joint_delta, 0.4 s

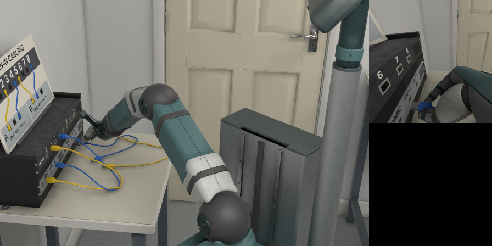R joints 105 57 72 -4 63, -111 -777 57, 39 -62 -68, -87 -50 -4, 2, tips 15 34 124, 16 58 125, 7 45 63. Torso joints 595. Base. Camera 840 636 949, -64 -63 -44, -70 71 1

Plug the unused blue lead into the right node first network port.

R505525435553474498t504521492i503480491m500500501 B500500500
